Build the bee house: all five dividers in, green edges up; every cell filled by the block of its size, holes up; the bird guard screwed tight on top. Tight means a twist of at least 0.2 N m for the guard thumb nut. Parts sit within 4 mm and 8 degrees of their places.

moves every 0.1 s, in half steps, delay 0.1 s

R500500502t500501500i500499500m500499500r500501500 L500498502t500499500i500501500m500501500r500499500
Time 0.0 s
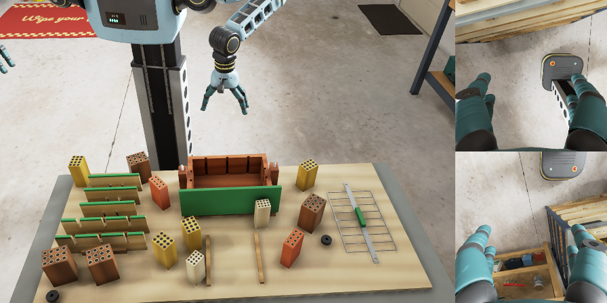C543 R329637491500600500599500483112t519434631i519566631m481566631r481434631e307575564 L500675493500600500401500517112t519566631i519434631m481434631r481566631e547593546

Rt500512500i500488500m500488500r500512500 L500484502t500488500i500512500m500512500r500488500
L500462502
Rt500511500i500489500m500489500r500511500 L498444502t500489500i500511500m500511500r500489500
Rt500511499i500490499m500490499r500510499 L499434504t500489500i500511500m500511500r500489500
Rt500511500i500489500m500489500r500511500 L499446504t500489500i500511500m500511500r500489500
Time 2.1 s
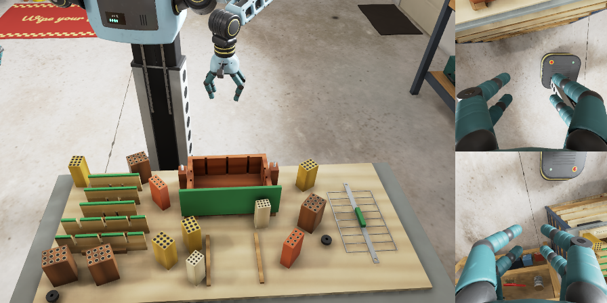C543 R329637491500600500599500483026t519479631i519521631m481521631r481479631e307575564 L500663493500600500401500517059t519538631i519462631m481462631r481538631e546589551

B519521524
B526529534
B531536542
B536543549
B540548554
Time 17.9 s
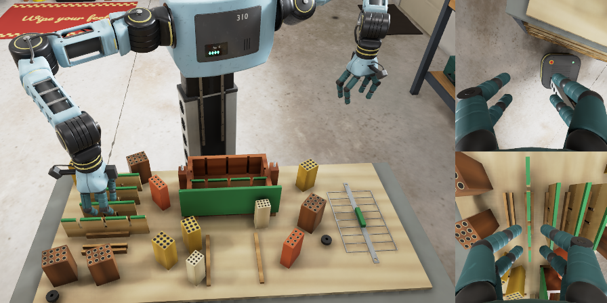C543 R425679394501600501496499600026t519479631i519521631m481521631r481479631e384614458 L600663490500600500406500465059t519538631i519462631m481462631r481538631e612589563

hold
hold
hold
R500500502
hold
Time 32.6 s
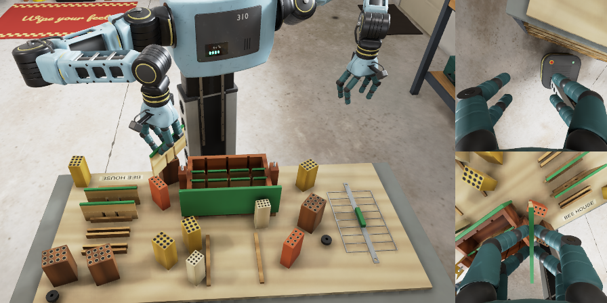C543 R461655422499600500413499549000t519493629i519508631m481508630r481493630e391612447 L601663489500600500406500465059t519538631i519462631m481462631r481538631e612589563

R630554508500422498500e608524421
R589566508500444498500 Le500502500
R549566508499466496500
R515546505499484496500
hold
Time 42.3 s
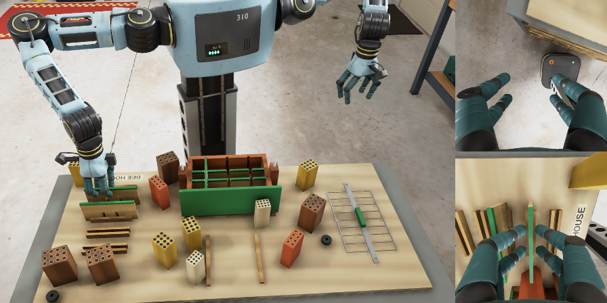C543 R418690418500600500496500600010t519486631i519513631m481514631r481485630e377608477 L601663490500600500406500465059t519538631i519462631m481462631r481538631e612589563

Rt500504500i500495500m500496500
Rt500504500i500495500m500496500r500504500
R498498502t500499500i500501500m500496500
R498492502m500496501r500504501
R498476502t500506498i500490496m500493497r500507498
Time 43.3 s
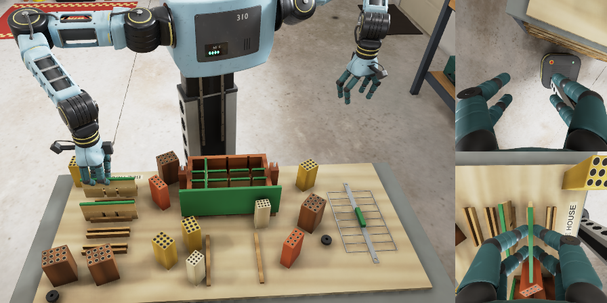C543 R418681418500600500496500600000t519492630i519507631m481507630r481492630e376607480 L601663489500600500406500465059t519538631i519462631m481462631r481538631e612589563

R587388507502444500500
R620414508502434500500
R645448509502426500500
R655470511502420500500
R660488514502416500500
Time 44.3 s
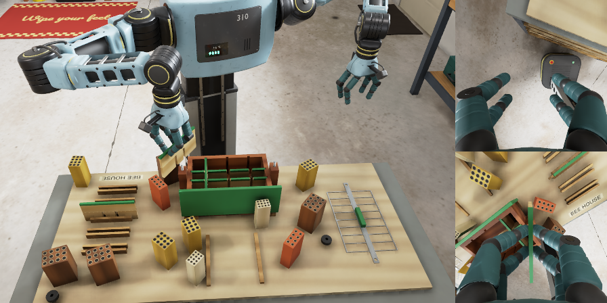C543 R468655421499600501415499553000t519492630i519507631m481507630r481492630e399613439 L601663489500600500406500465059t519538631i519462631m481462631r481538631e612589563

R648536513499432496500
R625554513499442496500
R584566511500458498500
R544564507500474498500
R515546505
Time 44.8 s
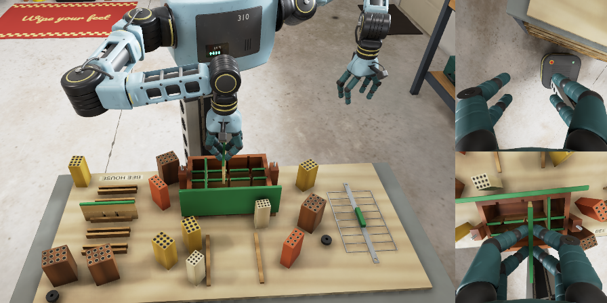C543 R501663423499600501400499501000t519492630i519507631m481507630r481492630e425618425 L601663490500600500406500465059t519538631i519462631m481462631r481538631e612589563

hold
hold
hold
R498500502500500498500i500460467r500536472
hold
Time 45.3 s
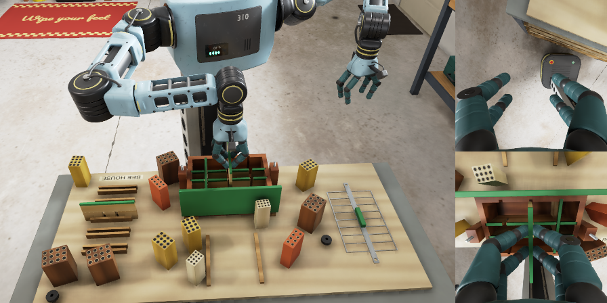C543 R503669424499600500400499496000t519492630i519507631m481507630r481492630e427620425 L601663490500600500406500465059t519538631i519462631m481462631r481538631e612589563

hold
hold
hold
R496498501
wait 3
R496502499500498502500
R495504497501498506500
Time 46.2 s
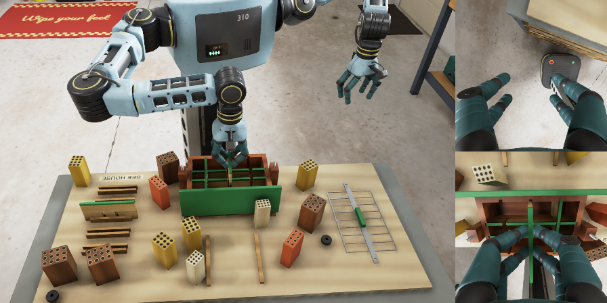C543 R502669424500600500400500496000t519492630i519507631m481507630r481492630e426620425 L601663490500600500406500465059t519538631i519462631m481462631r481538631e612589563

R497506496
R498506498
R498506500
R498506502
R498506502
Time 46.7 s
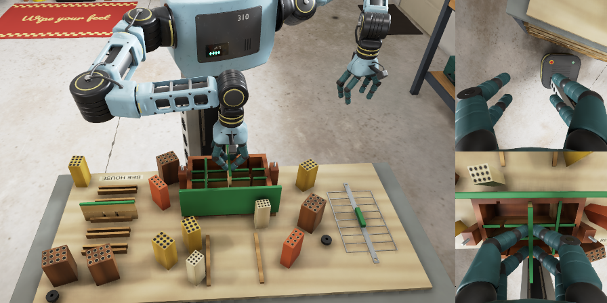C543 R502670423497600501400497495000t519492630i519507631m481507630r481492630e427620425 L601663490500600500406500465059t519538631i519462631m481462631r481538631e612589563

R498506502
Ri500460466m500464471
hold
hold
R496490501
R496482501
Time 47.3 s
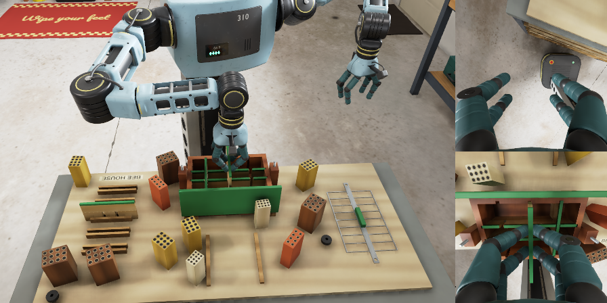C543 R502671423497600501400497495000t519492630i519507631m481507630r481492630e427621425 L601663490500600500406500465059t519538631i519462631m481462631r481538631e612589563

R498484500500500502500
R498492502502500502500
R498502502
R498506502
R498508502
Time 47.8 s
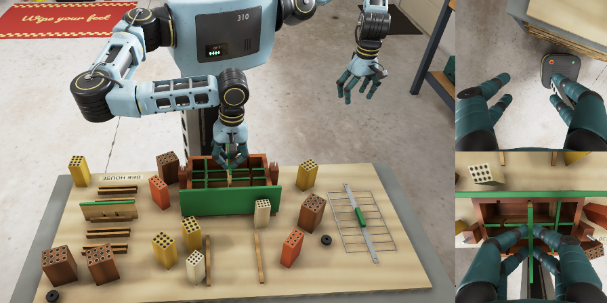C543 R502669423496600502400497495000t519492630i519507631m481507630r481492630e428620425 L601663490500600500406500465059t519538631i519462631m481462631r481538631e612589563

R498508502
R498506502
R498506500
R498506500
R496506501
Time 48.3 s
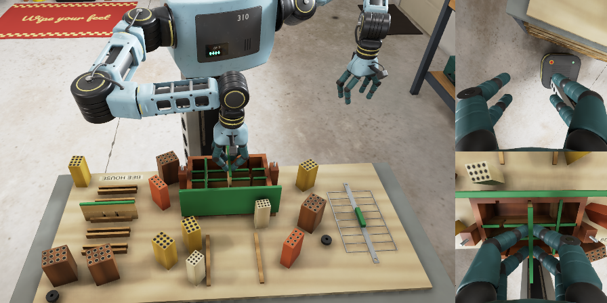C543 R502671423496600502400497495000t519492630i519507631m481507630r481492630e428621425 L601663490500600500406500465059t519538631i519462631m481462631r481538631e612589563

R496506503
hold
hold
Ri500460465m500464473
R498502502498500500500
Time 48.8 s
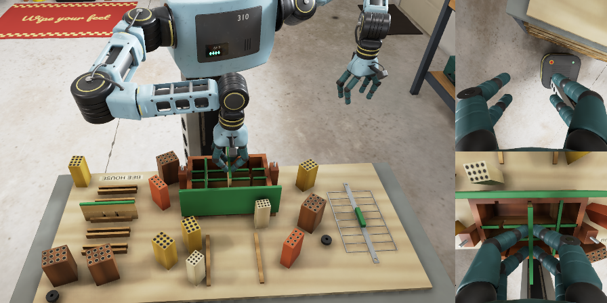C543 R502671423496600502400497495000t519492630i519507631m481507630r481492630e428621425 L601663490500600500406500465059t519538631i519462631m481462631r481538631e612589563

hold
R498500502
R496488501
R496474501
R498478500494500499500
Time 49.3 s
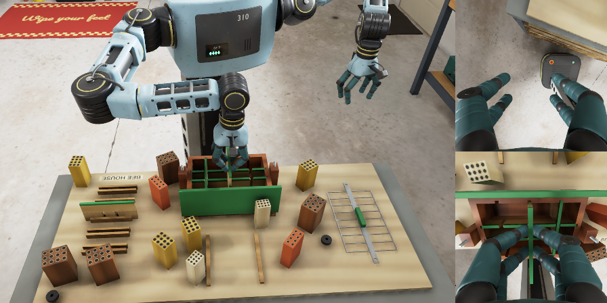C543 R502671423496600503400496495000t519492630i519507631m481507630r481492630e428621425 L601663490500600500406500465059t519538631i519462631m481462631r481538631e612589563

R498488502490500500500
R499500504
hold
R498500502
hold
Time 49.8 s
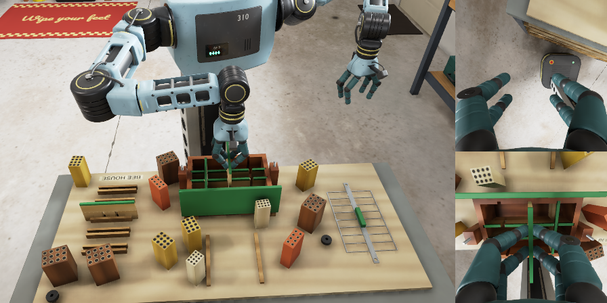C543 R502669423496600498400496495000t519492630i519507631m481507630r481492630e428620425 L601663490500600500406500465059t519538631i519462631m481462631r481538631e612589563

hold
R498504500502500500500
R498508500506500499500
R498508500
R496506501
R496506503
R496506503
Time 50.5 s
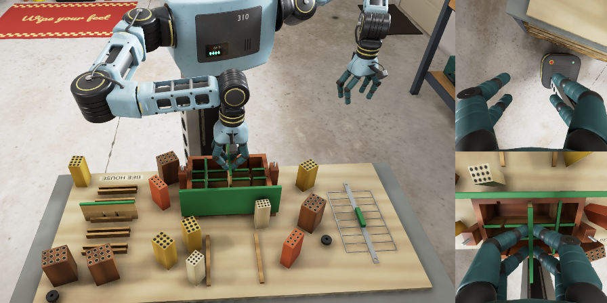C543 R502670423496600501400496495000t519492630i519507631m481507630r481492630e428620425 L601663490500600500406500465059t519538631i519462631m481462631r481538631e612589563

R498506502
R498506500
R498506500
hold
Ri500459464r500535473
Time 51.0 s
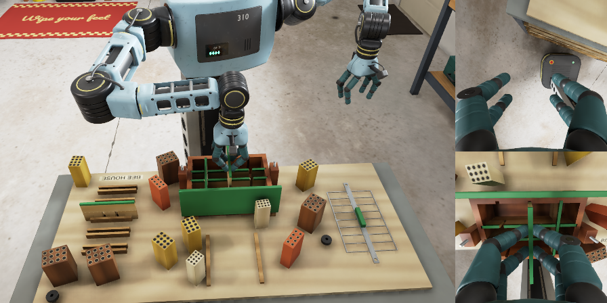C543 R502671423496600501400496495000t519492630i519507631m481507630r481492630e428621425 L601663490500600500406500465059t519538631i519462631m481462631r481538631e612589563

hold
R498502502498502500500
hold
hold
R498488502
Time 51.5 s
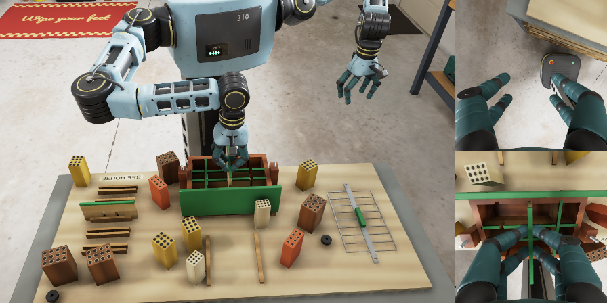C543 R502671423496600501400496496000t519492630i519507631m481507630r481492630e428621425 L601663490500600500406500465059t519538631i519462631m481462631r481538631e612589563

R496476501
R496478501496500499500
R496490503492500500500
R499504504
R498508502
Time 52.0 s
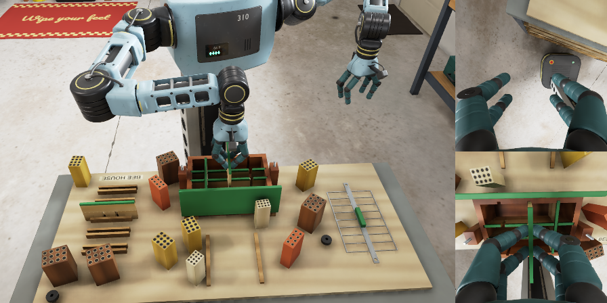C543 R502668423496600498400496496000t519492630i519507631m481507630r481492630e428620425 L601663490500600500406500465059t519538631i519462631m481462631r481538631e612589563

R498508502
R498506500
R496506503
R496506503
R496506503
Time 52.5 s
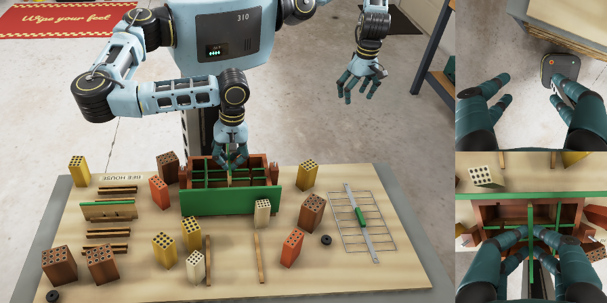C543 R502670423496600498400496496000t519492630i519507631m481507630r481492630e428620425 L601663490500600500406500465059t519538631i519462631m481462631r481538631e612589563

R498506500
hold
R498504500
hold
hold
R498488500500500500500
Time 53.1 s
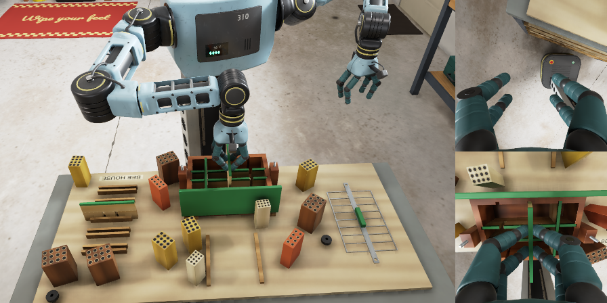C543 R502671423496600497400496496000t519492630i519507631m481507630r481492630e428621425 L601663490500600500406500465059t519538631i519462631m481462631r481538631e612589563

R498476500
R498480500504500499500
R498492500508500500500
R498502500508500500500
hold
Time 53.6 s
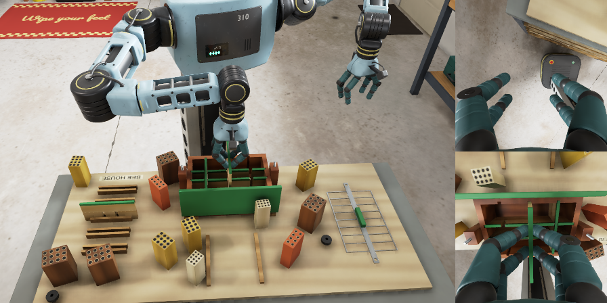C543 R502668423496600499400496496000t519492630i519507631m481507630r481492630e428620425 L601663490500600500406500465059t519538631i519462631m481462631r481538631e612589563

hold
hold
R496502503
R496506503498498500500
R496508503t500527482i500459463m500465473r500535474
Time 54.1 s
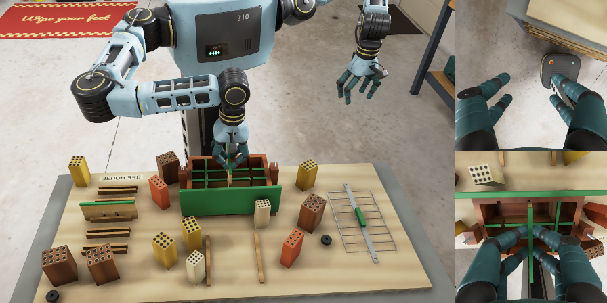C543 R502669423496600501400496496000t519492630i519507631m481507630r481492630e428620425 L601663490500600500406500465059t519538631i519462631m481462631r481538631e612589563

R498508500
R498506500
R498506500
R498506502
R498506502
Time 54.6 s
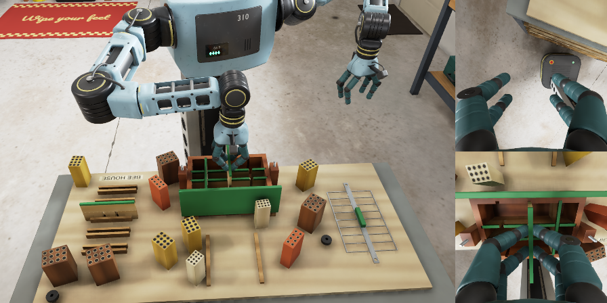C543 R502671423496600501400496495000t519492630i519507631m481507630r481492630e428621425 L601663490500600500406500465059t519538631i519462631m481462631r481538631e612589563

hold
R496504501
hold
hold
hold
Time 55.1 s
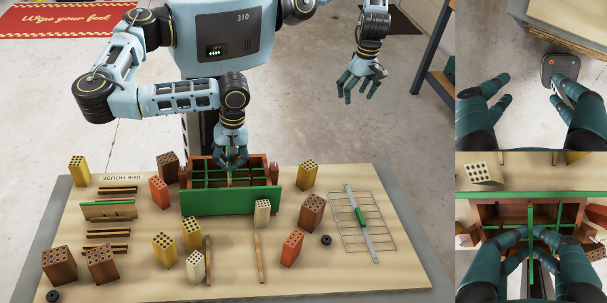C543 R502671423496600501400496495000t519492630i519507631m481507630r481492630e428621425 L601663490500600500406500465059t519538631i519462631m481462631r481538631e612589563

R498490502e498488498
R498478500
R498480500496500499500
R498490502494500499500
R496502503494500499500
R496506503
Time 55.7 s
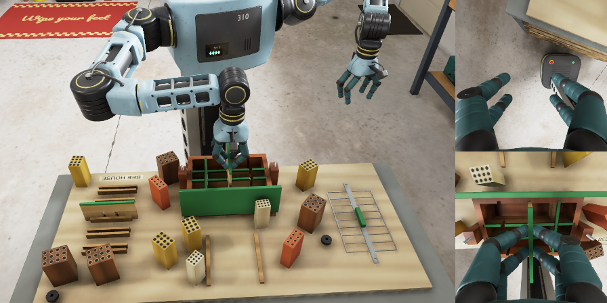C543 R502669423496600500400496495000t519492630i519507631m481507630r481492630e428619424 L601663490500600500406500465059t519538631i519462631m481462631r481538631e612589563

R496508503
R498508502
R498506500
R498506500i500459462m500465474r500535475
R498508502
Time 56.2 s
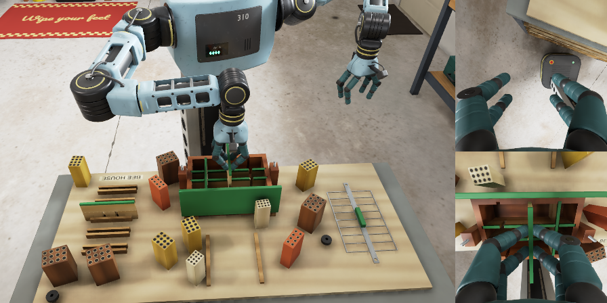C543 R502670423496600498400496495000t519492630i519507631m481507630r481492630e428619425 L601663490500600500406500465059t519538631i519462631m481462631r481538631e612589563

R498508502
R498508502
hold
hold
hold
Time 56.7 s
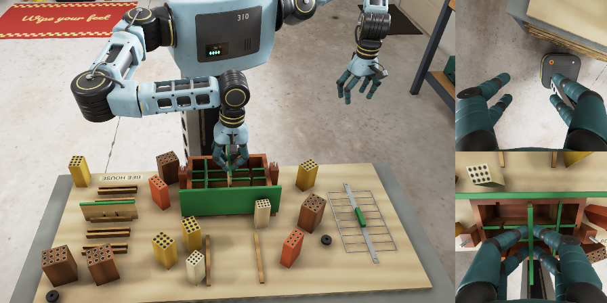C543 R502671423496600499400496495000t519492630i519507631m481507630r481492630e428620425 L601663490500600500406500465059t519538631i519462631m481462631r481538631e612589563

R496492503
R496482503498500500500
hold
R498490500496500499500
hold
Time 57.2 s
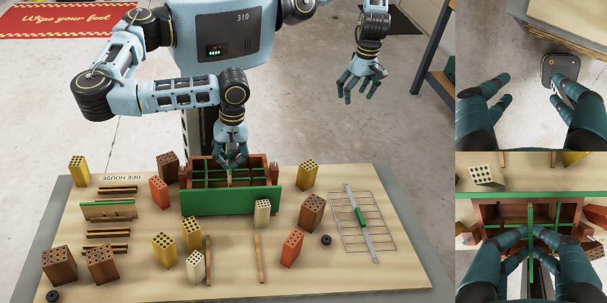C543 R502669423496600499400496495000t519492630i519507631m481507630r481492630e428619424 L601663490500600500406500465059t519538631i519462631m481462631r481538631e612589563

hold
R496500503498500500500
hold
hold
R498502500504502499500
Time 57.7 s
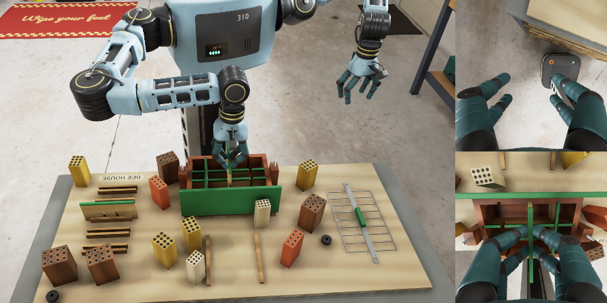C543 R502669423496600497400496495000t519492630i519507631m481507630r481492630e428619424 L601663490500600500406500465059t519538631i519462631m481462631r481538631e612589563

R498504500508502500500
R498506500
R498506502
R496506503
R496506503
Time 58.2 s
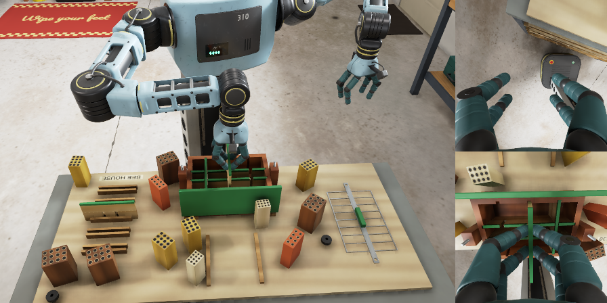C543 R502670423496600500400496496000t519492630i519507631m481507630r481492630e428620424 L601663490500600500406500465059t519538631i519462631m481462631r481538631e612589563

R496506501
R498508500
Ri500459461
hold
hold
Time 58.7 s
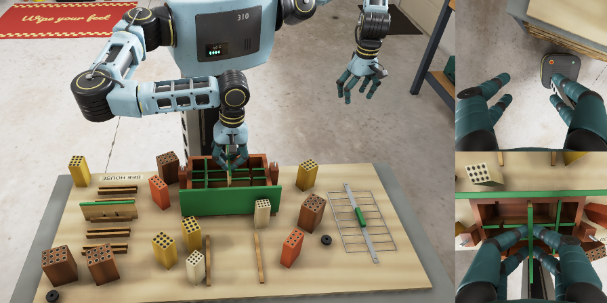C543 R502670423496600500400496496000t519492630i519507630m481507630r481492630e428620425 L601663490500600500406500465059t519538631i519462631m481462631r481538631e612589563

R496502501
R498496500
R498494500500500498500
hold
R498494502
R498496502500500498500
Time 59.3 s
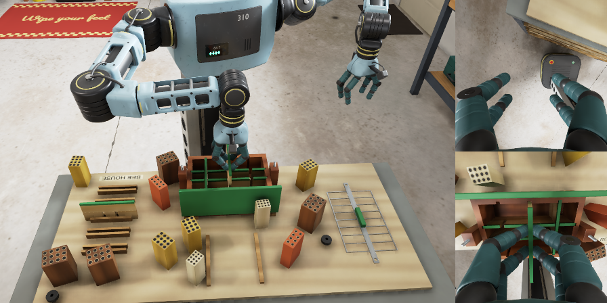C543 R502670423496600500400496496000t519492630i519507630m481507630r481492630e428620425 L601663489500600500406500465059t519538631i519462631m481462631r481538631e612589563

hold
hold
R498500500502500500500
R498500502504498499500
R498502502
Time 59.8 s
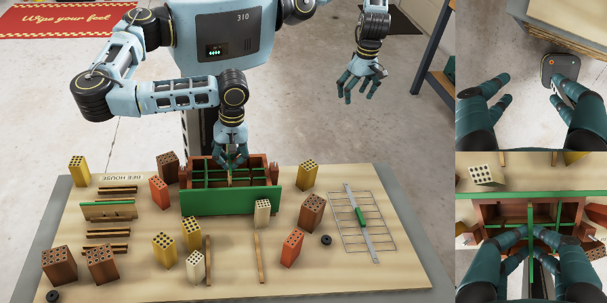C543 R502670423497600500400497496000t519492630i519507630m481507630r481492630e428620425 L601663490500600500406500465059t519538631i519462631m481462631r481538631e612589563

R498504502502500500500
R498506500
R498506500
R498506500
R498508500
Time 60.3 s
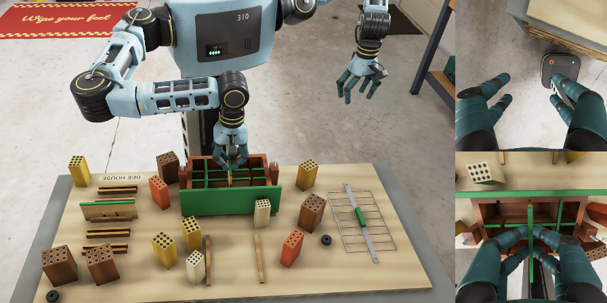C543 R503670423497600502400497496000t519492630i519507630m481507630r481492630e428620425 L601663490500600500406500465059t519538631i519462631m481462631r481538631e612589563

R496510501
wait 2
R498508500
hold
R498506500
R496496501
R496486501
